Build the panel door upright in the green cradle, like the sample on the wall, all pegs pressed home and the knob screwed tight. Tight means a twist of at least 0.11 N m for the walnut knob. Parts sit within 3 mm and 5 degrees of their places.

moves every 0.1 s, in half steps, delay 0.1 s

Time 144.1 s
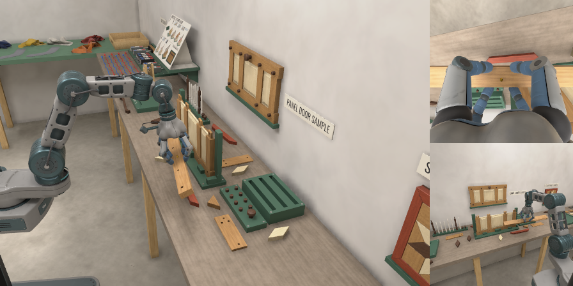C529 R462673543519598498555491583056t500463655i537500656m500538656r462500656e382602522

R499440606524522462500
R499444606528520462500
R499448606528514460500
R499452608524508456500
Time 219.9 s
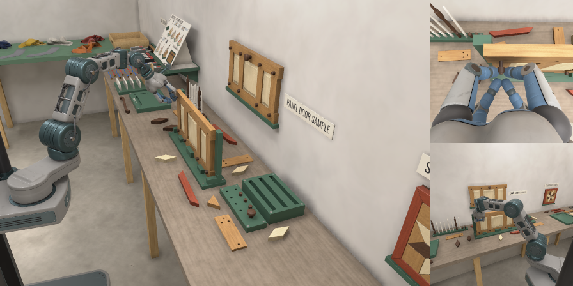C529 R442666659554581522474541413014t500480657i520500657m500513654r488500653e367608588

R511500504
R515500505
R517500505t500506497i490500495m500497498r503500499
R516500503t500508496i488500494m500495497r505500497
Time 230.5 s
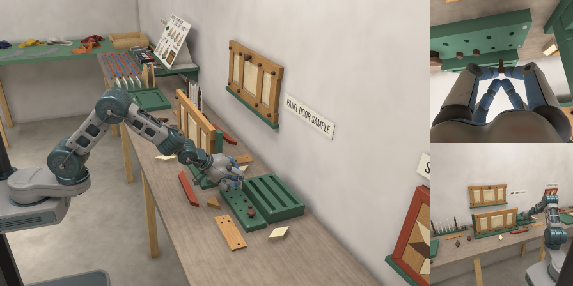C529 R518695537572563529528435571012t500481657i520500657m500512653r487500653e415610513

R398476542544554555500t500510496i485500493m500494497r506500497
R393482549540558557500t500511495i483500491m500493496r508500496
R395486557537562554500t500512494i480500490m500491495r509500495
R401488571533564549500t500513493i478500488m500490494r510500494
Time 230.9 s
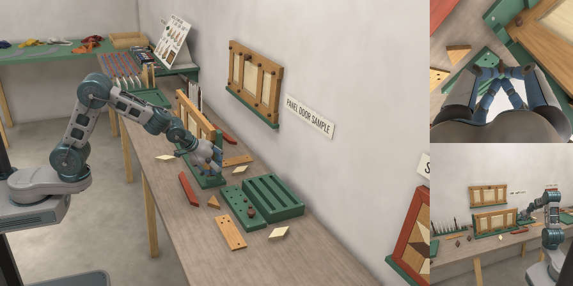C529 R497690545555579527573439530009t500482657i520500657m500510652r489500652e400601520

R409486582530566544500
R419482592527566538500i479500489
R428480600525566529500
R435478604524566525500
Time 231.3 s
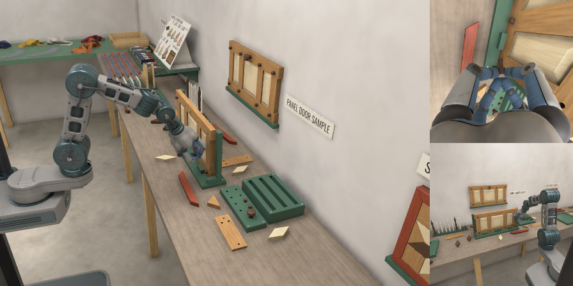C529 R477686562541588524591464477008t500483656i520500656m500509652r490500652e388597530

R439474606525568521500
R443472607525568517500
R443472607526568513500
R443470605529568510500
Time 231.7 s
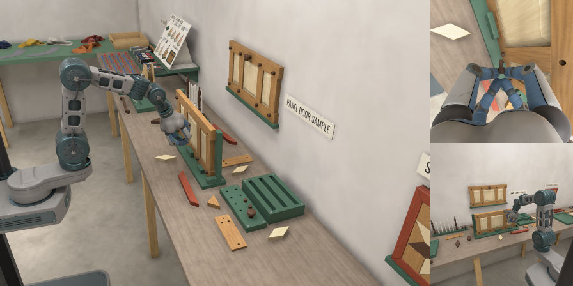C529 R463681584538590521571486431008t500483656i520500656m500509652r490500652e378596542

R444466603531570508500
R444464603533572506500
R448464604538572505500
R452462603542574504500
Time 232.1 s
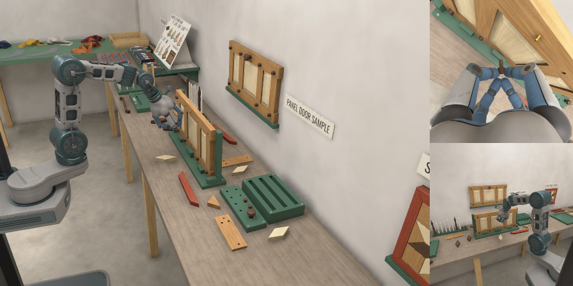C529 R451674607543588520527509404008t500483656i520500656m500509652r490500652e368596552

R470466592540568502500
R495472578535554500500
R518484556522536500500
R532492533510516500500
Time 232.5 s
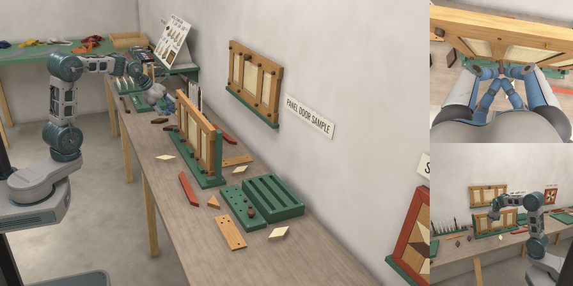C529 R445666627552583522480536409008t500483656i520500656m500509652r490500652e363597563

R530498516
Rt500511495i481501490m500493496r507500496
Rt500506498i487501494m500499500r501500500
Rt500504499i490501496m500502501r498500501
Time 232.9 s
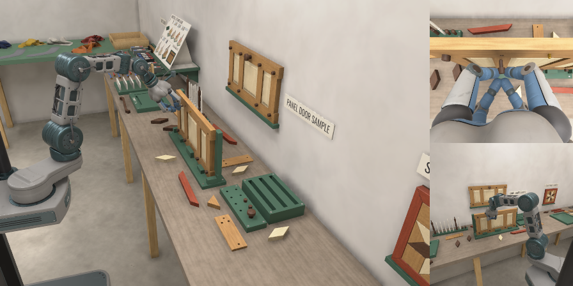C529 R450666632553582521473540413008t500483656i520500656m500509652r490500652e367599568

Ri490501496
R504500501500502500500t500506497i490501495
R506500503500508500500i490501495
R505502505500510500500
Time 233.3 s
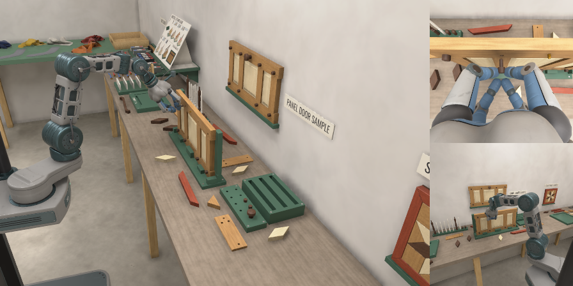C529 R450666632553582521473540413012t500481657i520500657m500512653r487500653e367599568

R507502505500510500500
R509502504
R509500504
R508500502i490501496
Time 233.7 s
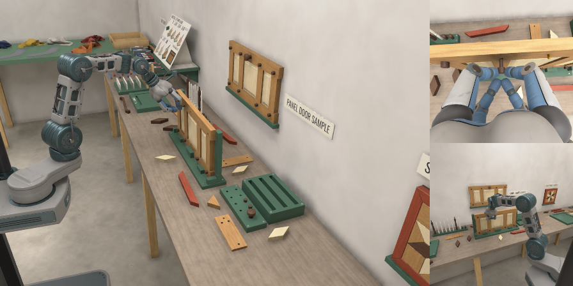C529 R452666633555582518467540415011t500482657i520500657m500512653r487500653e368600571

Ri490501496
Ri490501496
Rt500505498i489501495
Ri489501495
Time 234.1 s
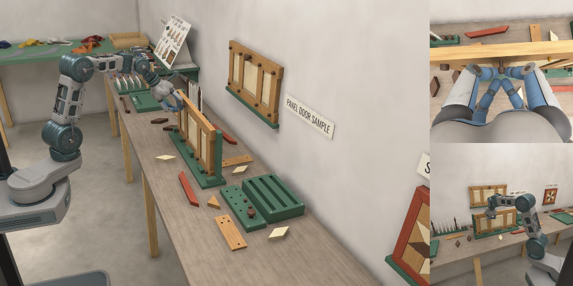C529 R453666633555582518467540415011t500482657i521500657m500512653r487500653e368600572

R504500501i489501495
R509500504i490501496
R513500505i490501496
R515500505t500507497i488501495m500497499r503500499
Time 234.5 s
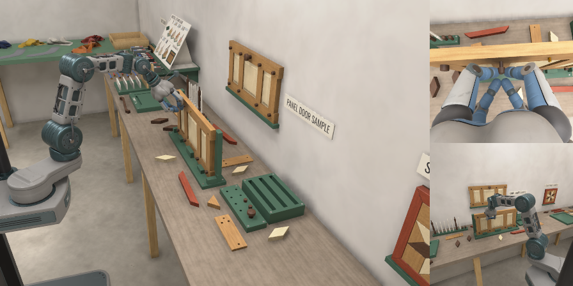C529 R453666633554582518467540415011t500481657i520500657m500512653r487500653e369601572

R515500505t500509496i486501493m500495497r505500497
R509500504t500510495i484501491m500493496r507500496
Rt500512494i482501490m500492495r508500495
Rt500513494i480501490m500491495r510500495
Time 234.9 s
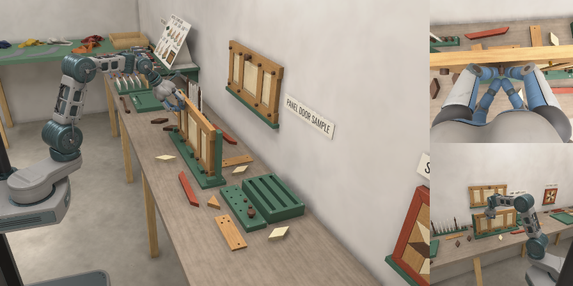C529 R455666634554582518467540415010t500482657i519500656m500510652r489500652e370601573

Rt500513493i479501489m500490494r510500494
R502500500t500507497i489501495m500495497r505500497
R496500497t500499500i501500500m500501500r499500500
R491500496t500498500i502500500m500503500r497500500
R487500493t500496499i504500499m500504500r496500500
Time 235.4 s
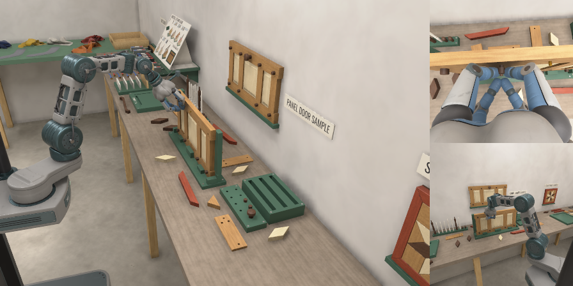C529 R455666634555582518467540415010t500481657i520500657m500510652r489500652e370601573

R485500493t500494500i505500500m500507502r494500502
R485500493t500494500i506500500m500510503r491500503
R489498496i503500501m500510504r491500504
Rt500499500m500509503r492500503
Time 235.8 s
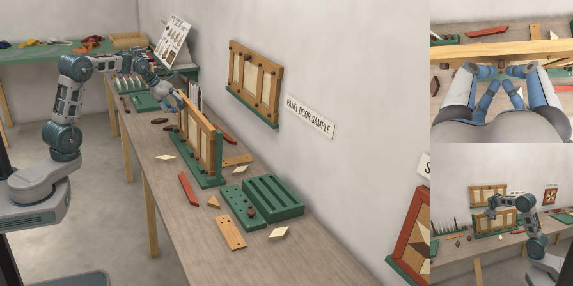C529 R452666633555582518467541415023t500475657i526500657m500517654r483500654e368600571

hold
Rm500504501r496500501
Rm500502501r498500501
Rt500504500i496500500m500498501r503500501
R504498499500496500500m500497501
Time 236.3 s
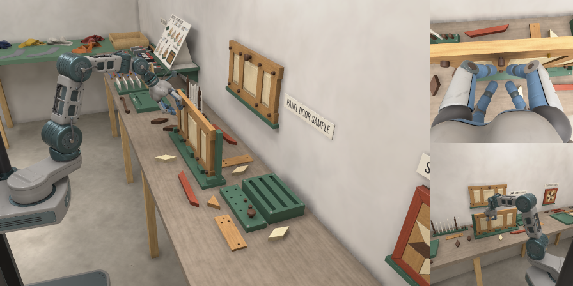C529 R451666632555582518467540415033t500474657i527500657m500526657r474500657e367600571

R506496499500494500500t500504500i495500500m500496500r504500500
R506494499500494500500t500504500i495500500m500495500r505500500
R504494499500494500500t500504500i495500500m500495500r505500500
R504494501500494500500t500504500i495500500m500496500r505500500
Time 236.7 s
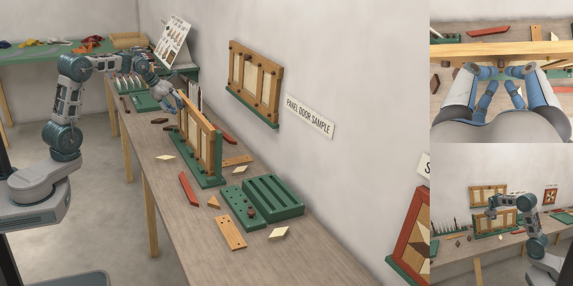C529 R452665632554582519470540414025t500478657i522500657m500522657r479500657e368600570

R506496501500496500500t500504500i495500500m500495500r505500500
R510498502t500504500i495500500m500495500r505500500
R513500505t500504500i495500500m500495500r505500500
R515500505t500504500i495500500m500495500r505500500
